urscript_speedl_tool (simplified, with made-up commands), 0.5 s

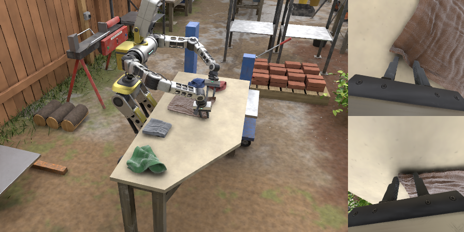R 210 1020 1517, 23 93 29, -94 14 30, 36. L 275 1020 1774, -11 91 -40, -99 -8 10, 36. Base. Camera 1803, 1 56 83, 100 -1 0

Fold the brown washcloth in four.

right: speedl(in_tool([-0.003, -0.034, -0.003, -0.03, 0.06, 0.00]), a=5)
right: rq_move(171)
left: speedl(in_tool([0.010, -0.042, -0.008, 0.06, 0.00, 0.07]), a=5)
left: rq_move(172)
set_base([0.000, 0.000, 0.000])
